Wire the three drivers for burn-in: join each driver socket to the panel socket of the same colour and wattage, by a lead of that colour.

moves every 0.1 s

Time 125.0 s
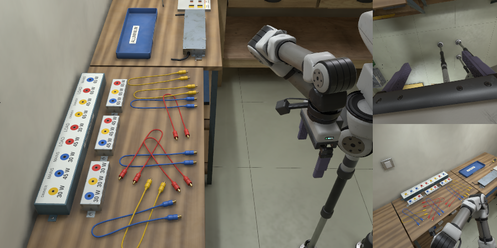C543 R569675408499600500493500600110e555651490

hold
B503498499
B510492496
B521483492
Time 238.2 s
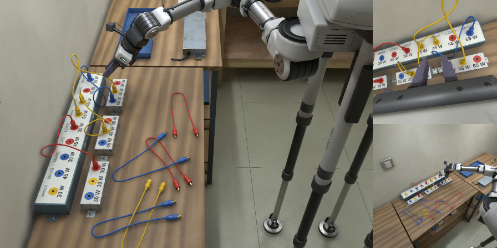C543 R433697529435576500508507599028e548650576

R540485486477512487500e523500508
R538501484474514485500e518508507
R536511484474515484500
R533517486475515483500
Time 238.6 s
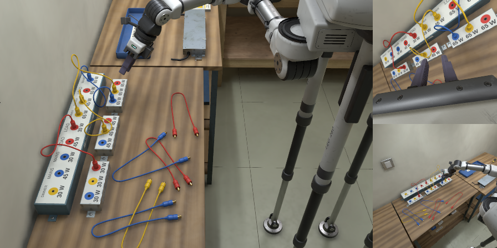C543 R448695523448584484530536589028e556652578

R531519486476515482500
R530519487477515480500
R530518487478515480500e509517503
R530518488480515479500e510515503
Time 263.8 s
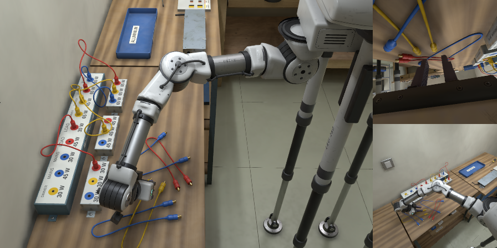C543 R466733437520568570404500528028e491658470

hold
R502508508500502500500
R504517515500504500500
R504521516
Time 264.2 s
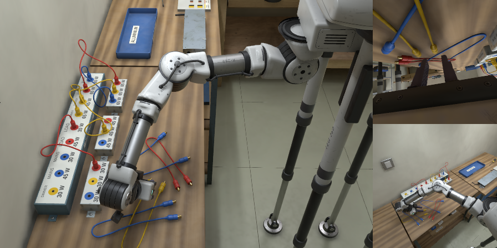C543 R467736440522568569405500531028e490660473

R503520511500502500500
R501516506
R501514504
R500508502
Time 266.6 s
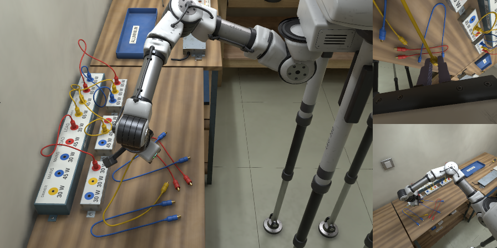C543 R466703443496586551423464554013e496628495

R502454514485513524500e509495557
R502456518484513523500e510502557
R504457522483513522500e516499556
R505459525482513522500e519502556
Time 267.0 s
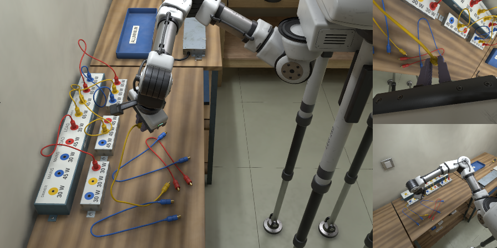C543 R467684450474590534448457574013e501626518

R506459527481514521500e524501555
R506460529480514520500
R507458530479513520500
R508456531479512519500
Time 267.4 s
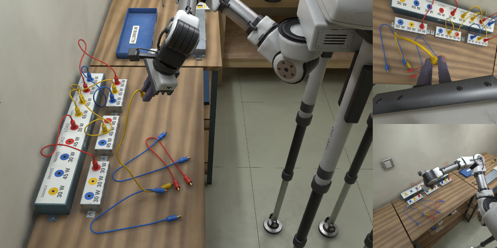C543 R470667462452586516475469592013e513626541

R509454533479511517500
R509455534479510515500
R508458531482508512500
R507465526486507509500e528512527
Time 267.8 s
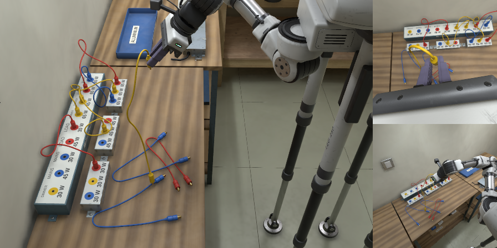C543 R474649475435576500493494600013e528632559

R504479516493504505500
hold
hold
R499501499500500500500
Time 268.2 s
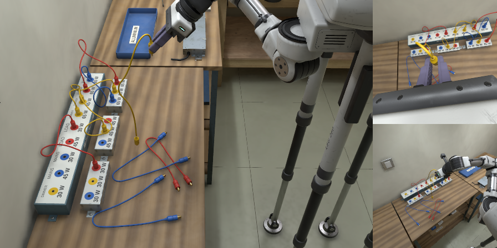C543 R475644479431573498496500600013e532634563

R500500500
hold
hold
hold
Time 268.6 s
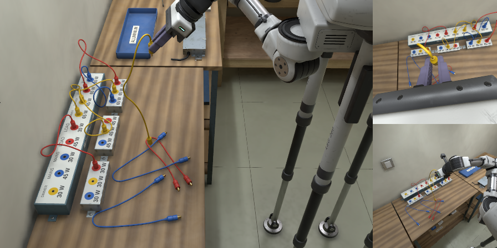C543 R475644479431573498496500600013e532634563

hold
hold
hold
hold
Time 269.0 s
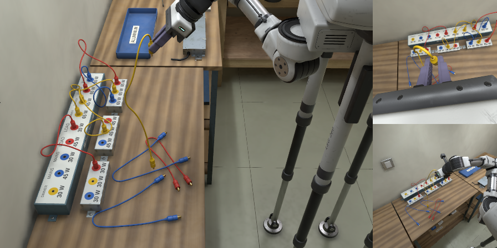C543 R475644479431573498496500600013e532634563

hold
hold
hold
hold
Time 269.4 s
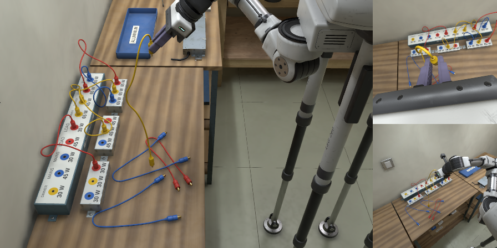C543 R475644479431573498496500600013e532634563

hold
hold
hold
hold
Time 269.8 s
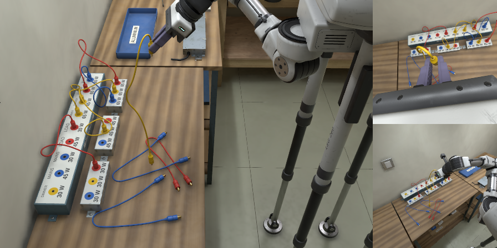C543 R475644479431573498496500600013e532634563

hold
hold
hold
hold
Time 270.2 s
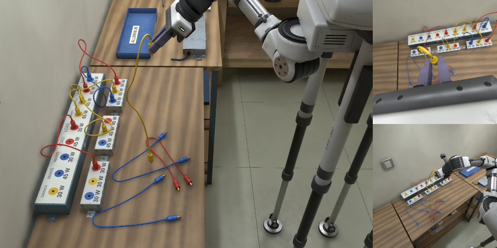C543 R475644479431573498496500600013e532634563

hold
hold
hold
hold
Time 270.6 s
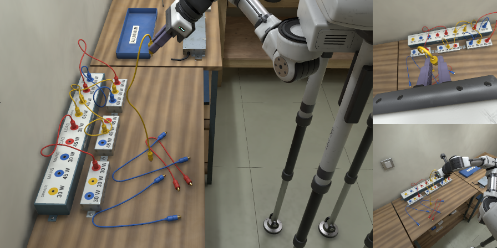C543 R475644479431573498496500600013e532634563

hold
hold
hold
hold
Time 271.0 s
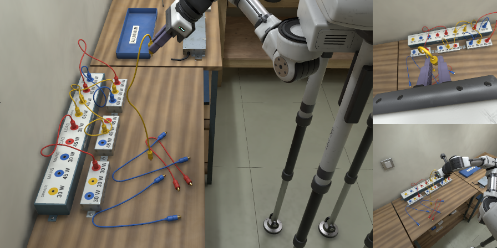C543 R475644479431573498496500600013e532634563

hold
hold
hold
hold
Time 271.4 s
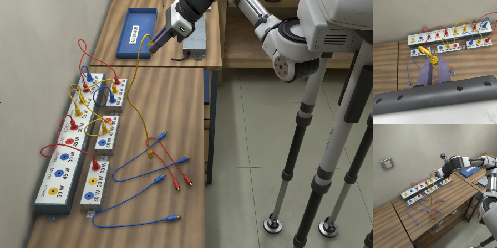C543 R475644479431573498496500600013e532634563

hold
hold
hold
hold
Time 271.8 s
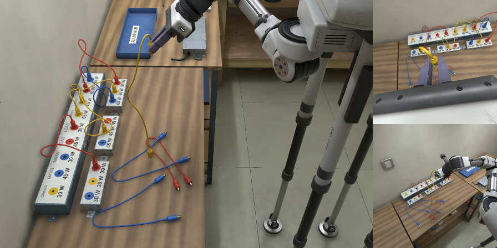C543 R475644479431573498496500600013e532634563

hold
hold
hold
R512497487
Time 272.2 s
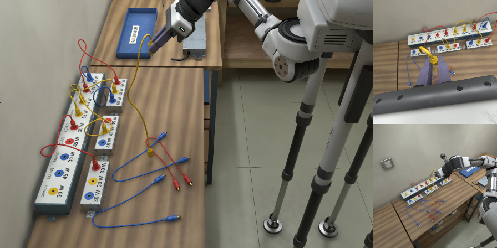C543 R475644479431573498496500600013e532634563

R525495473500501500500
R536498460500502500500
R538506455500503500500e487462466
R531524457500503500500e479472463
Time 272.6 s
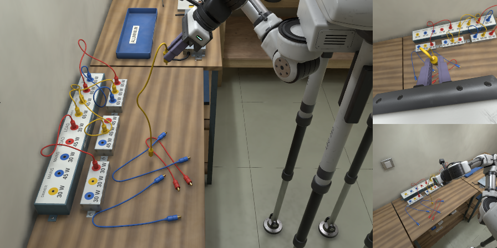C543 R486643467431573499498500600013e528622553

R520542462500503499500e468491462
R505557471500502499500e462511468
R494563480500503499500e462524473
R485565486500503500500
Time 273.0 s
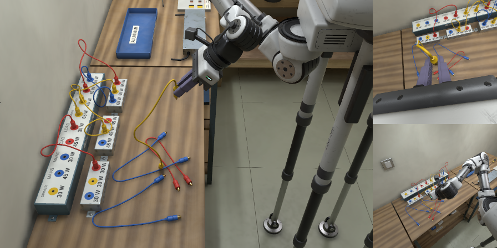C543 R491664453432573503504499600013e514623540

R477563488500503500500
R467558489500503500500
R460553490499504500500
R451546491499504500500e483523488
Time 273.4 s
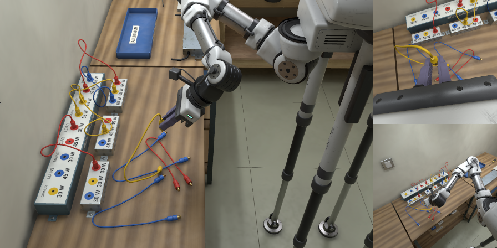C543 R479688448432573506509499600013e504633533

R445540492500503500500e486521489
R441535493500503500500e487521489
R440533494500503501500e487523489
R439532494500503501500e487524487
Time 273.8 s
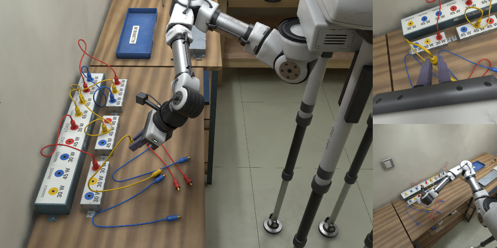C543 R456703445432573510514500599013e498641527

R440533494500502501500e487526484
R443534494500502500500e488525483
R449534495e490524485
R460533496499501501500e492524487
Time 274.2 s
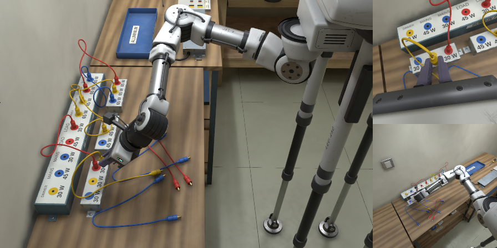C543 R436716443433573512517499599013e493652520

R471529498e494522490
R484518499e497513495
R493506501500500500500
hold
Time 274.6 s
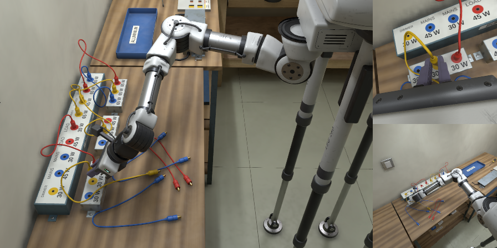C543 R426725442432572512517500599013e492657517

hold
hold
hold
hold
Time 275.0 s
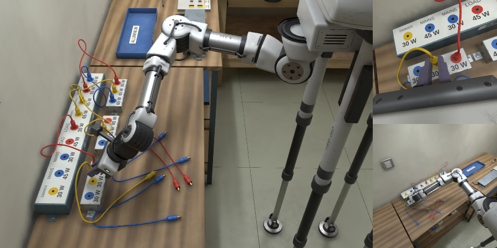C543 R426725442432573512517500598013e492657517

hold
hold
hold
R499505499
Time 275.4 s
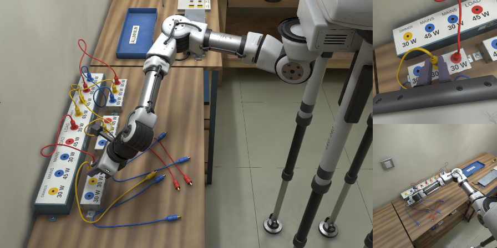C543 R426725442432573512517500598013e492657517

R499510498
R499512498499500500500
R500509499
R500507500
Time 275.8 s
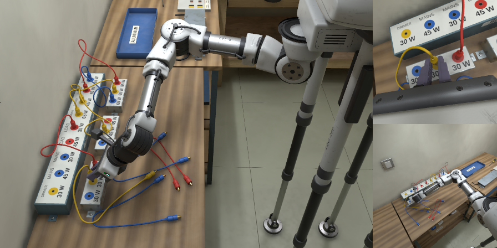C543 R426729442432573512517501598013e491660517

R500506500
R500506500
R500505500
R500504500
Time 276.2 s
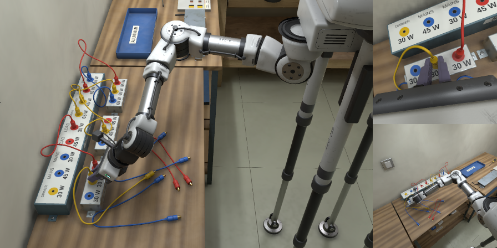C543 R426731442432572511517501598013e491661517

hold
hold
R500505500
R500508500
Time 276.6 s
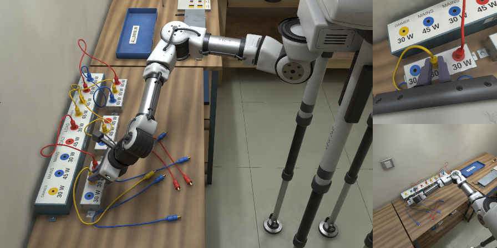C543 R426731442432572511517501598013e491662517

R500511500e499503497
R500513500
R500514500
R500514500
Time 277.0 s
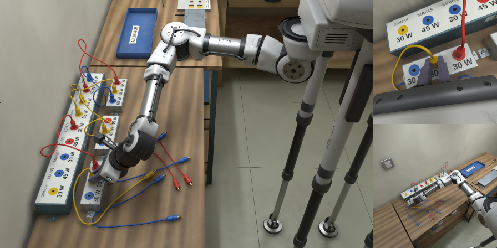C543 R426733442431571512517501598013e491662516

R500518500
R500520500
R500521500
R500520500
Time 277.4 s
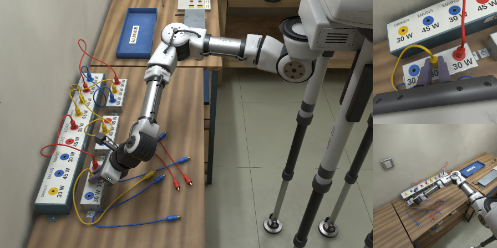C543 R426733442429570512518501598013e491663516

R500514500
R500508500
R500503500e501496503
R500498500e501493502
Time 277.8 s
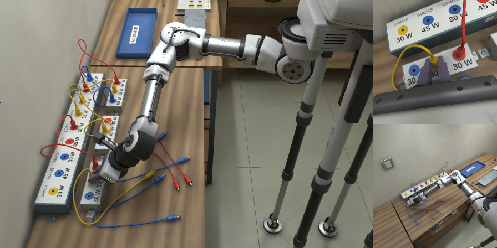C543 R426733442431571512518501598013e491662516

hold
R500498500
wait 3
R500500500
hold
hold
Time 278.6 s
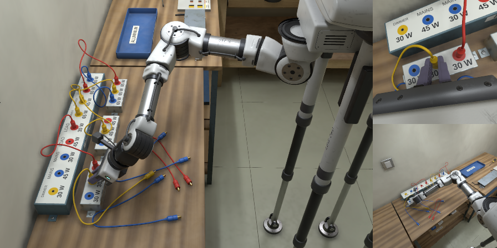C543 R426733442432573511517501598013e491662516

hold
R500500500500500500515
hold
hold
hold
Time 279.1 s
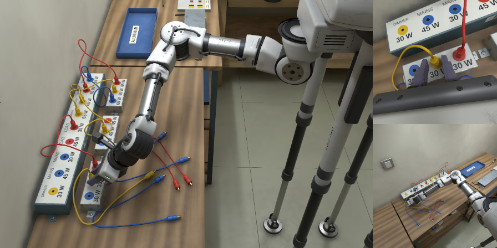C543 R425733442432573511517501598028e491662516

hold
hold
R510488499
R520476498501499499500
R526469498506497494500e503473501
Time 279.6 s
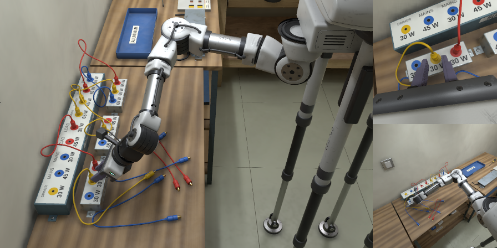C543 R431727441433573511516500599028e492659518

R525471500513494487500
R523474502517491481500
R520477503519489477500
R519479504519488475500
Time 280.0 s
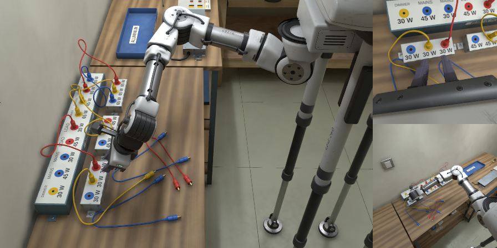C543 R439717442449583521503478597028e492648514

R519481505518488474500
R521484505516488474500
R522489506515487473500e498494481
R523498506514487473500
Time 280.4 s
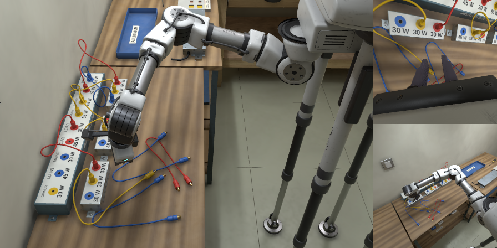C543 R447711444476591534475460588028e492644507

R523507506513487473500e496506481
R521514505511487472500e496505477
R517517505510487471500e497501471
R515519504509488471500e498504471
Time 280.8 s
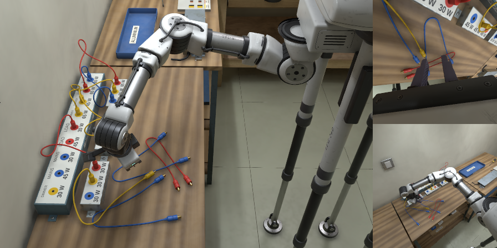C543 R456716446508587548440465572028e490646498

R514521504508488471500e498509470
R514523504506488470500e497515468
R513524503505489470500e498521469
R514529503504492474500e498528475
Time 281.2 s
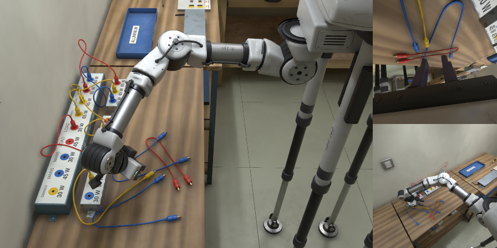C543 R462726447533574558420490559028e489651486

R513531503502494480500
R509522502501496489500
R504509501
hold
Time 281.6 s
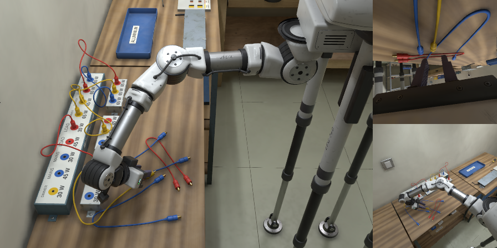C543 R465733448541568561417500555028e488660481

hold
hold
R501502506500512500505
R504504511500522500500
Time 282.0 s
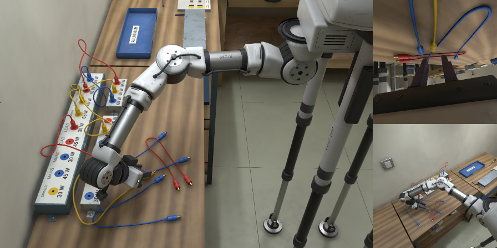C543 R465733448543568559419500559028e488660482

R504509513500521500500
R504512510500511500500
R503514506500504500500e499505504
R502512504
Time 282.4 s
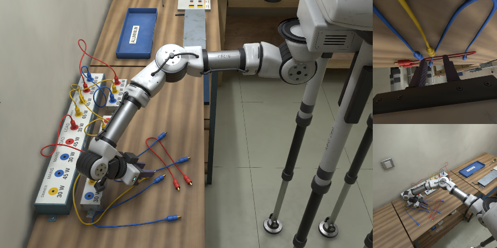C543 R467738453554568549433500574033e488664488

R500507501
R500503501
hold
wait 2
R500501500
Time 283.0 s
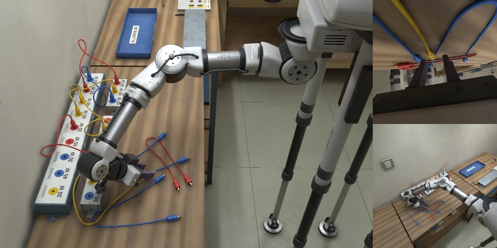C543 R467739453554568549433500574033e488664488

R500504500
R500506500
R500506500
R500506500
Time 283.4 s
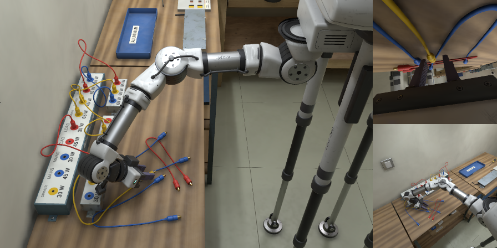C543 R467742453554568549433500574033e488666488

R500506500
R500506500
R500506500
R500506500
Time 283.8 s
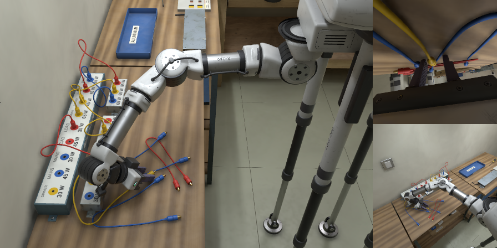C543 R467743453554568549433500574033e488667488

R500500500
hold
hold
hold
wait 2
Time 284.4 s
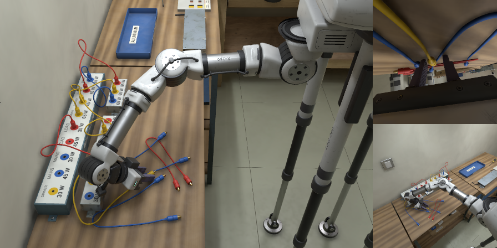C543 R467743453554568549433500574033e488667488

R500500500500500500466
hold
hold
hold
hold
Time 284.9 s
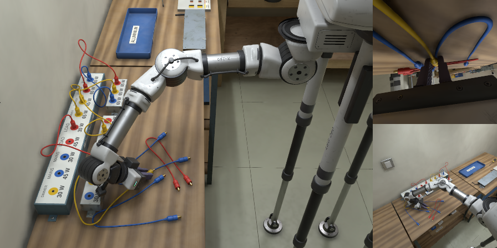C543 R467743453554568549433500574014e488667488

hold
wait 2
R497487496
R493473492500501501500
R486462486499502509500
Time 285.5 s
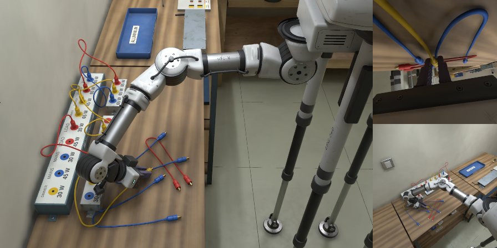C543 R466738452554569549433500574013e488665487

R481459482498504517500e502463499
R477460477497506524500e504458500
R474463475496507528500e507457502
R473468475494508530500
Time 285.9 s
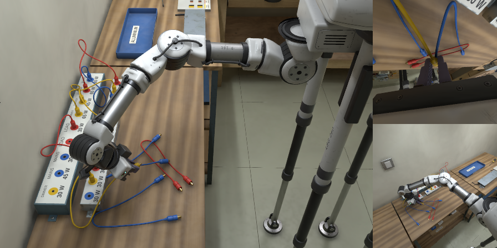C543 R457723443534584543441483579013e489650487

R471471476493509530500
R469475478492510529500
R465479480491509529500
R461483483490509529500e503489512
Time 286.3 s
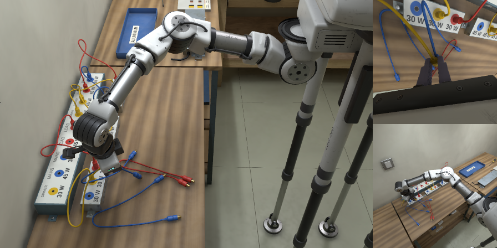C543 R444712434502595531462472588013e492638489

R458487486489509529500e499502516
R455492490487510528500
R452496494486510527500
R450500497485509527500
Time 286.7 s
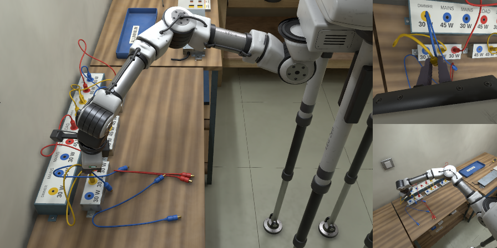C543 R426708430468593518486477596013e492639495

R449505499485509527500e499505512
R449514499484508526500e497511509
R451521500485507523500e495519505
R462529501490504515500e494525501
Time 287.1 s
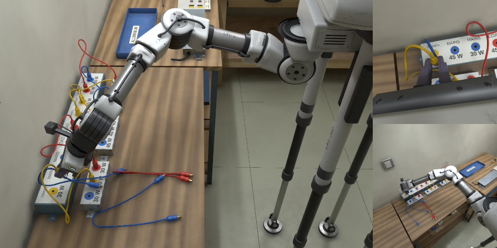C543 R406712429439579505502496600014e491643499

R476532501495502508500e494524495
R489522500
R496510500
R499501501
